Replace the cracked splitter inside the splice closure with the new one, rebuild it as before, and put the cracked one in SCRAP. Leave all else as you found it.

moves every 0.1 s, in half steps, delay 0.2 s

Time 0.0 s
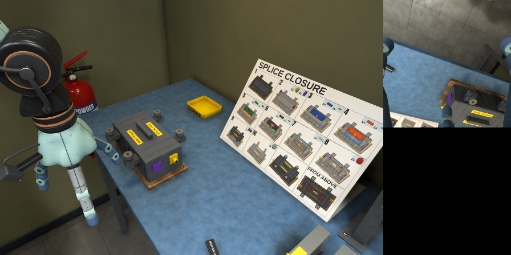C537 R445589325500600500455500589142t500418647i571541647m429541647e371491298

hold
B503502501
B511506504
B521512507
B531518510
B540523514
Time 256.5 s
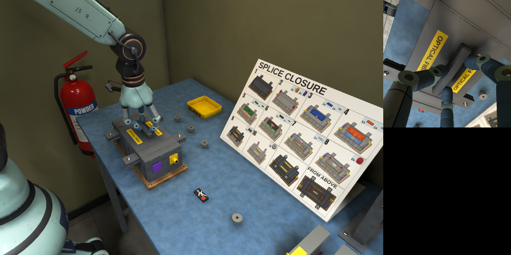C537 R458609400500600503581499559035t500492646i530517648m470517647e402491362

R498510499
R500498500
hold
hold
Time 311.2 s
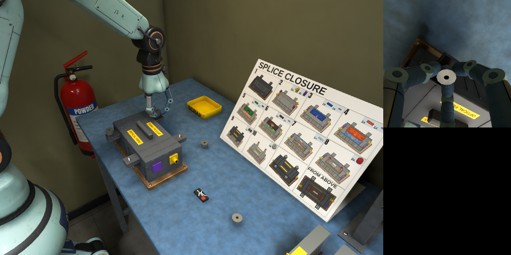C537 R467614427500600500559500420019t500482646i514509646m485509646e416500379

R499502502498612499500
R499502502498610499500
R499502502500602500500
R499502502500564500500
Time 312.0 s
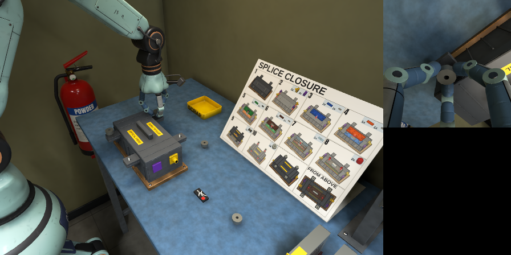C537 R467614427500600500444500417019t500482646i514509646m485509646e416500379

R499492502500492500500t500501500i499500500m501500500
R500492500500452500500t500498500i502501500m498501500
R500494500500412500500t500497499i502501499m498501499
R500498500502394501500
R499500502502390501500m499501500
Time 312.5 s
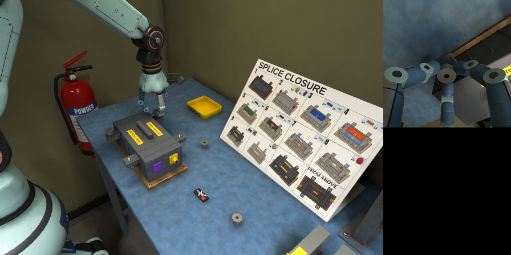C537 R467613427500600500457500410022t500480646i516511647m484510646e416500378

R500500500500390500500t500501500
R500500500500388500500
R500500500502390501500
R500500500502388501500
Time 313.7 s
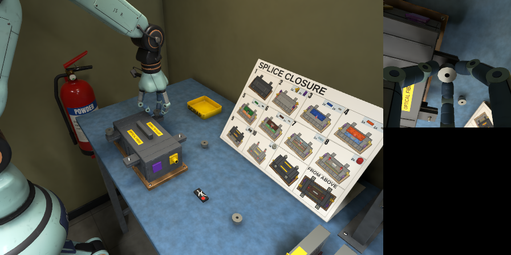C537 R467613427500600500593500537025t500479646i517511646m482511646e416500378

R500500500500390500500t500499501m499500501
R500500500500392500500
R500500500500390500500
R500500500500388500500m499500500
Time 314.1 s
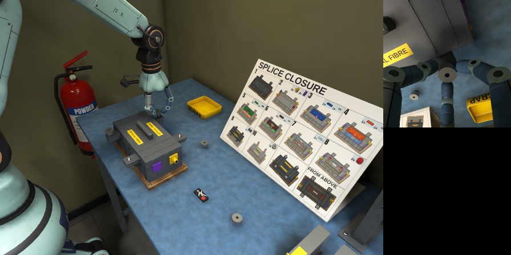C537 R467613427500600500524500597028t500478646i519511646m481511646e416500378

R500500500500390500500
R500500500502388501500
R500500500502388501500
R500500500501390498500
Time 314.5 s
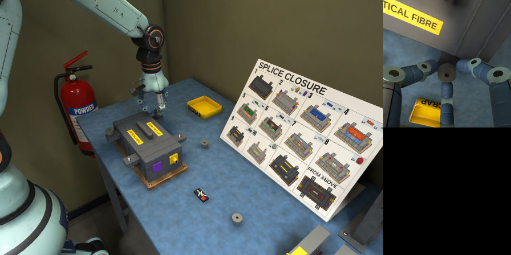C537 R467613427500600500444500583029t500477647i520512647m480511647e416500378

R500500500501388498500
R500500500500388500500
R500500500500388500500
R500500500500398500500
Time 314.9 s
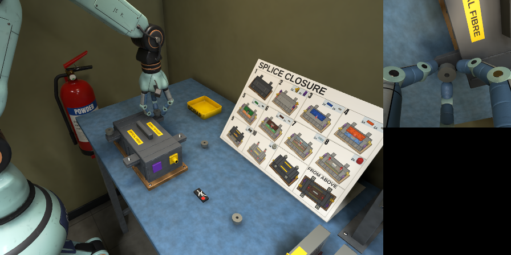C537 R467613427500600500403500524030t500477647i520512647m480511647e416500378

R500500500500438500500
R500500500500478500500
hold
hold
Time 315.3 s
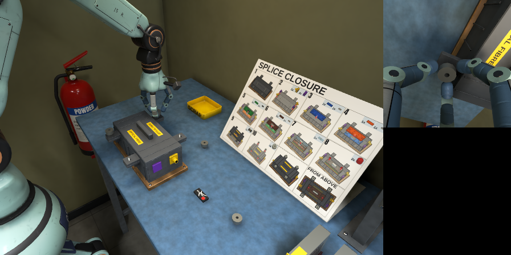C537 R467613427500600500415500447030t500477647i520512647m480511647e416500378

R500502500t500505500i496497500m505498500
R500504500
R500504500t500505500i495497500m505497500
R500502500500508500500t500499500i495497500m505497500
R500502500500546500500t500504498i495497498m505497498
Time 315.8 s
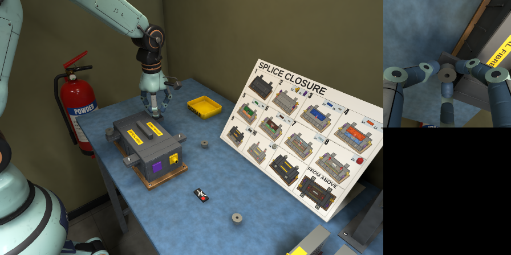C537 R467613427500600500416500446025t500480647i518510647m482511647e416500378

R500502500500588500500t500510496i489494494m511493494
R500502500500608500500t500515493i482492489m516490489
R500502500500610500500i482492489m517489489
R500500500500610500500i482493490m516489490
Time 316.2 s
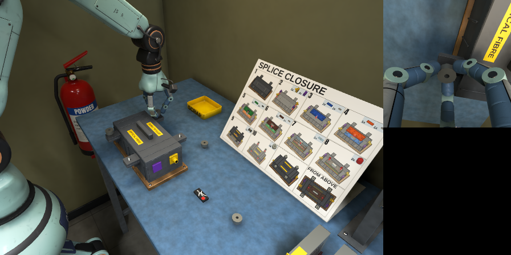C537 R467613427500600500403500477020t500482647i516508647m485510647e416500378

R500500500500610500500
R500500500499610502500
R500500500499610502500m516488490
R502500501498610499500
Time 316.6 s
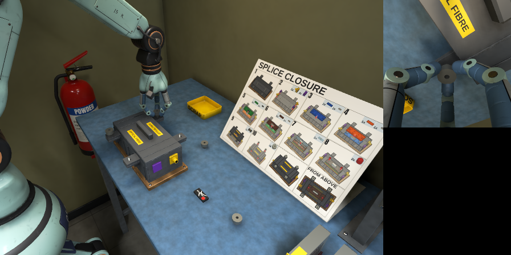C537 R467614427500600500418500558019t500483646i515507646m485510646e416500378

R500500500498608499500
R500500500500610500500
R500500500500612500500
R500500500500610500500
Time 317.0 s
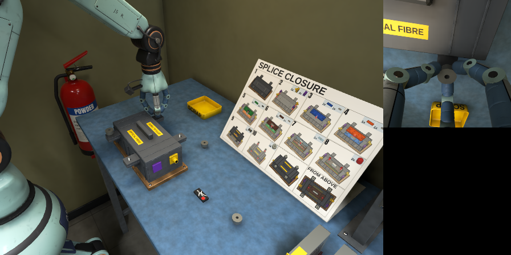C537 R467614427500600500487500599019t500483646i515507646m485509646e416500378

R500500500500610500500
R501500498499610502500i482494491
R501500498499612502500
R501500498500610500500
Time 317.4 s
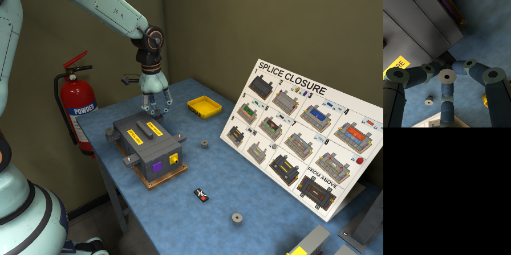C537 R467614427500600500566500576019t500483646i515507646m485509646e416500378

R501500498500610500500
R501500498500612500500
R501500498500610500500
R498500499500610500500
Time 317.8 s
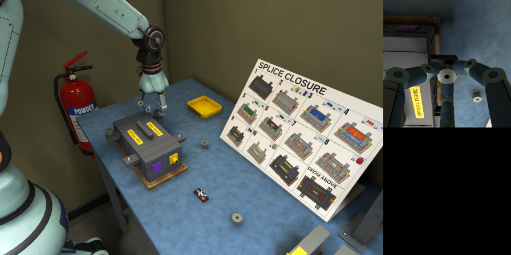C537 R467614428500600500600500501019t500483646i515508646m485509646e416500378

R498500499500610500500i482495491m516487490
R499500497499608502500
R498500499499608502500
R498500499498610499500
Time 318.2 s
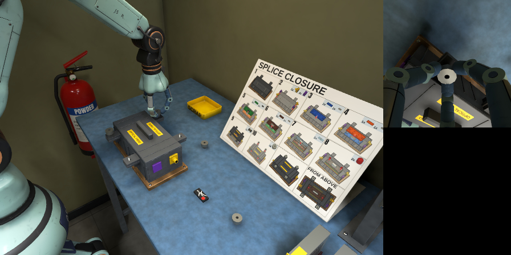C537 R467614427500600501574500433019t500483646i515508646m485509646e416500378

R498500499498610499500
R498500499500612500500
R498500499499602502500
R498500499499562502500
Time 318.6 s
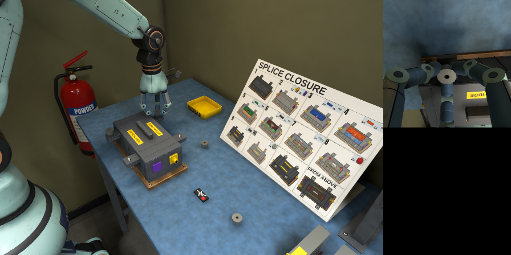C537 R467614427500600500490500401019t500483646i515508646m485509646e416500378

R497500501500522500500
hold
R500500500500500500500
Rt500510496i486496494m513491493
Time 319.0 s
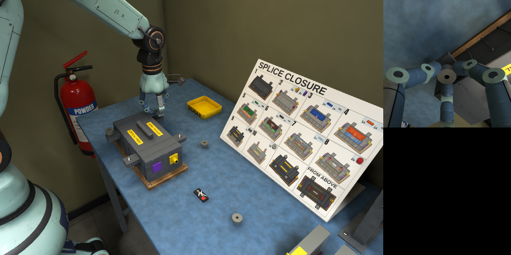C537 R467614427500600500444500417019t500483646i515508646m485509646e416500378

R497498501t500503499i495498498m505497498
R497494501500492500500t500499500i501500500m499500500
R499494502500454500500t500497500i503502500m497501500
R499496502500412500500t500497499m497502499
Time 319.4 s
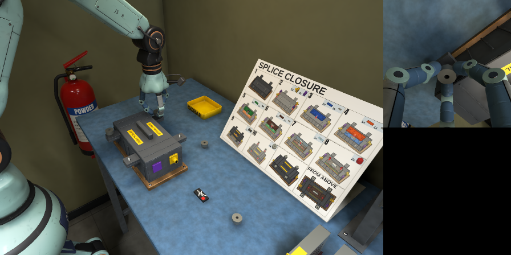C537 R467614427500600500444500417020t500482647i515508646m484509647e416500378

R500500500500392500500
R501500498500390500500m499501500
R500500500503388499500
R500500500503390499500i501501500
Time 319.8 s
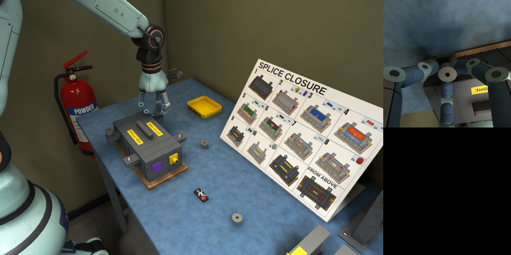C537 R467613427500600500495500400027t500478646i518510646m481510646e416500378

R500500500500390500500t500499501m499501500
R500500500500388500500i501501500
R500500500500390500500
R500500500500392500500i501500500
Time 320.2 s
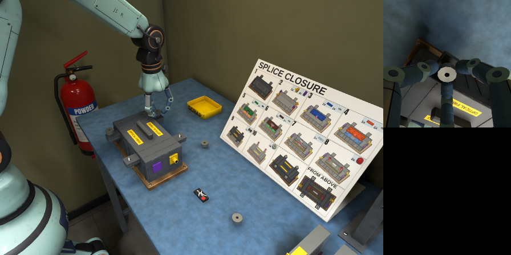C537 R467613427500600500572500431028t500478646i519511646m481511646e416500378

R500500500500392500500
R500500500502388501500
R500500500502390501500
R500500500500392500500
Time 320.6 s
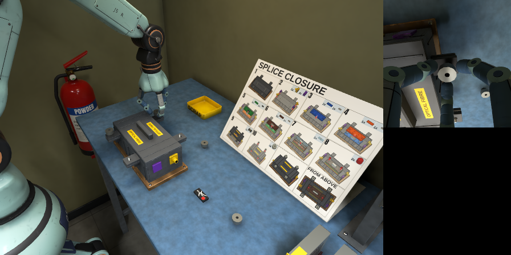C537 R467613427500600500600500507030t500477647i520511647m480512646e416500378

R500500500501390498500t500499500
R500500500500388500500
R500500500500388500500
R500500500500392500500
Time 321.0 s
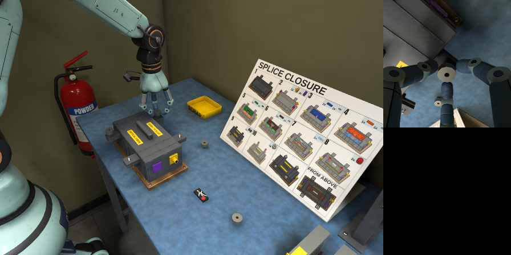C537 R467613427500600500562500578030t500477647i520511647m480512646e416500378

R500500500500390500500
R500500500502388501500
R500500500502390501500
R500500500501390498500
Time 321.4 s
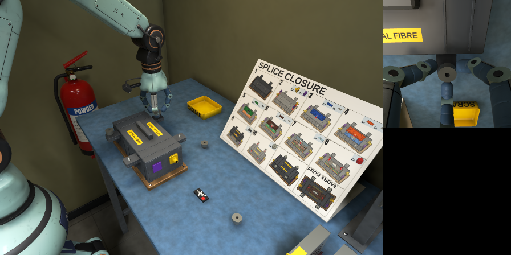C537 R467613427500600500493500600030t500477647i520511647m480512646e416500378

R500500500501388498500
R500500500500390500500
R500500500500392500500
R500500500500390500500
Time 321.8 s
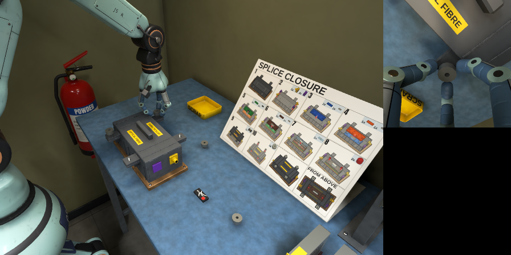C537 R467613427500600500415500552030t500477647i520511647m480512646e416500378

R500500500501390498500
R500500500503396499500
R498500499500438500500
R500500500500480500500
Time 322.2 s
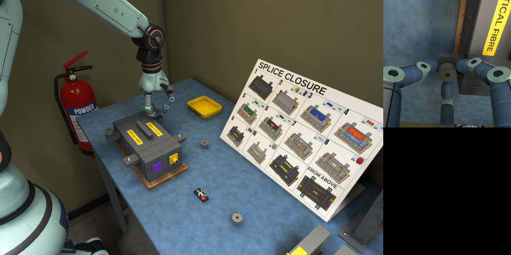C537 R467613427500600500404500471030t500477647i520511647m480512646e416500378

hold
R500500500500500500500
Rt500505500i496498500m504498500
R501502498
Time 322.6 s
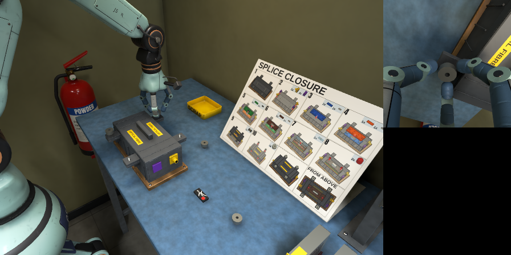C537 R467613427500600500416500446030t500477647i520511647m480512646e416500378

R501504498t500505500i496498500m504498500
Ri496498500m504498500
R500502500500508500500t500500499i495498500m499500500
R500502500500546500500t500506498i494497497m506496497
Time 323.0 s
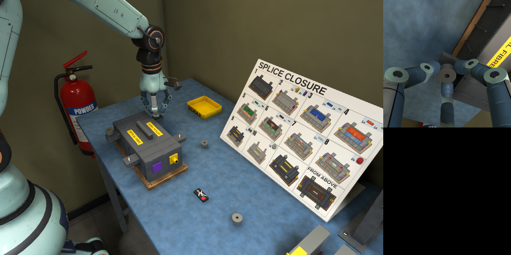C537 R467613427500600500416500446023t500481647i516509647m483510647e416500378

R500502500500588500500t500511495i488493493m513492493
R500500500499608502500
R500500500499610502500t500511495i487492493m514491493
R500500500498612499500t500513494i485492491m515491491
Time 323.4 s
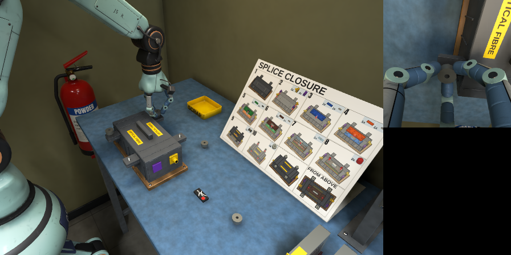C537 R467613427500600500401500487020t500482646i515508646m484510646e416500378

R500500500498612499500t500514494i483491490m517490491
R500500500500610500500
R500500500500610500500
R500500500500612500500
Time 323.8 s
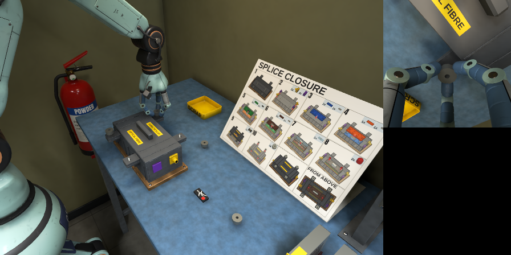C537 R467614427500600500424500565019t500483646i515509646m484509646e416500378

R500500500500610500500
R500500500499610502500
R500500500499610502500
R500500500500610500500
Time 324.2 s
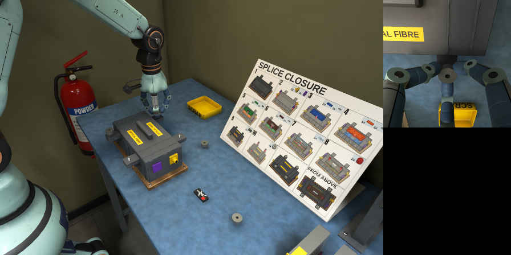C537 R467614427500600500499500600019t500483646i515509646m484510646e416500378

R500500500500612500500
R500500500500612500500
R500500500500608500500
R500500500500608500500
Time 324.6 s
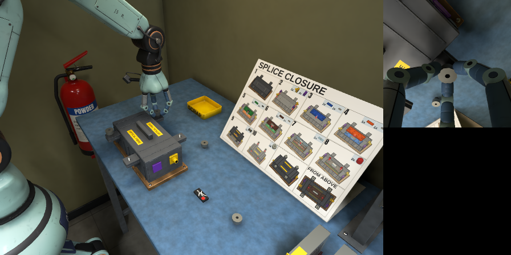C537 R467614427500600500567500575019t500483646i515508646m485510646e416500378

R500500500500612500500
R500500500500610500500
R500500500500610500500
R501500498499612502500
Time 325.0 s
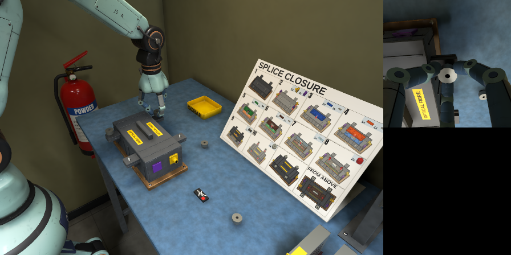C537 R467614427500600500600500491019t500483646i515508646m485510646e416500378

R501500498499612502500m515489491
R500500500498610499500
R500500500498610499500
R501500498500608500500
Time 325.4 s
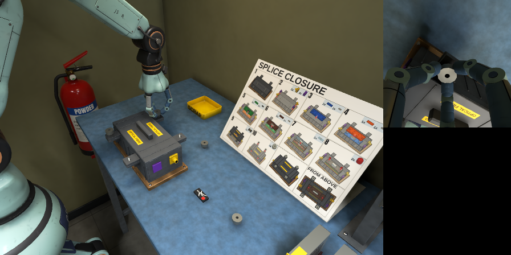C537 R467614427499600500559501419019t500483647i516508646m485509646e416500378

R501500498500610500500
R500500500500612500500
R500500500497602501500
R501500498499564502500
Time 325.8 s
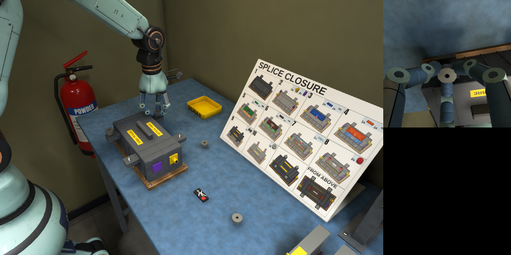C537 R467614427500600501479501402019t500483647i515508646m484508646e416500378

R500500500500522500500
Rt500511495i485492492m513493493
Rt500510495i487493493m512494494
Rt500507497i490495495m508495496
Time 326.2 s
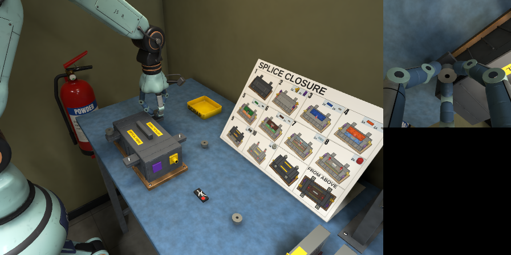C537 R467614427500600500444500417019t500483647i515508646m484508646e416500378

R501498498t500502499i497498499m503498499
R501494498500492500500t500499500i501500500m499500500
R500494500500454500500t500497500i503502500m498501500
R500496500500412500500t500497500i503502500m497501500
R500500500500394500500
R500502500500390500500t500498500i502501500m499501500
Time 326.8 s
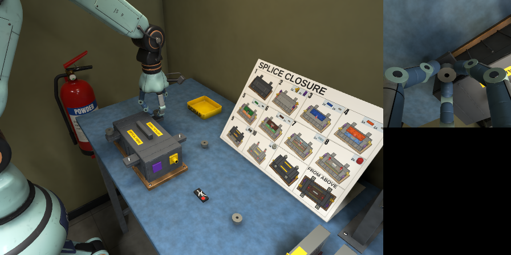C537 R467613427500600500457500410024t500480647i517510647m482510647e416500378

R500500500500392500500
R498500499502390501500
R500500500502388501500
R500500500500392500500
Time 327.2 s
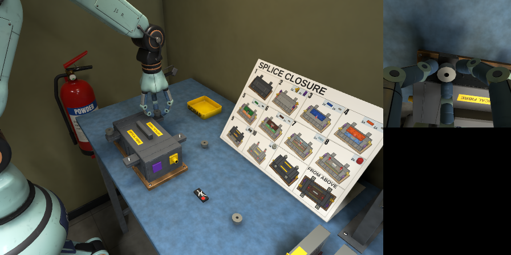C537 R467613427500600500536500407029t500477647i519511647m480511647e416500378

R500500500500390500500
R500500500502390501500
R500500500502390501500
R500500500501390498500
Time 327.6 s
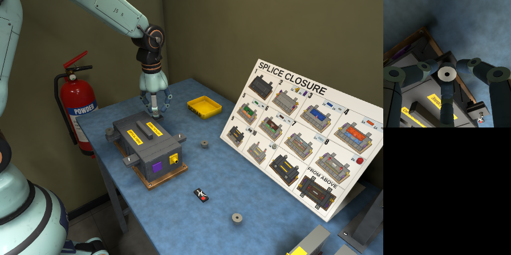C537 R467613427500600500590500456029t500477647i520511647m480511647e416500378

R500500500501390498500
R500500500500392500500
R500500500500390500500t500499500
R500500500500388500500
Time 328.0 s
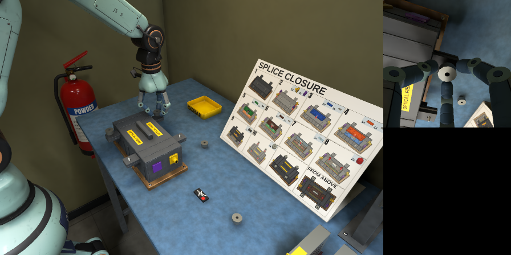C537 R467613427500600500588500547029t500478647i520511647m480511647e416500378

R500500500500390500500
R500500500500388500500
R500500500500390500500
R500500500500390500500
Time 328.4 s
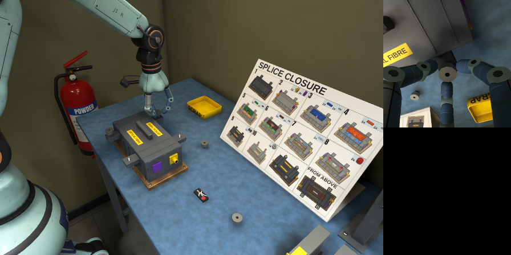C537 R467613427500600500524500597030t500477647i520511647m480511647e416500378

R500500500500392500500
R500500500500388500500
R500500500500388500500
R500500500502388501500
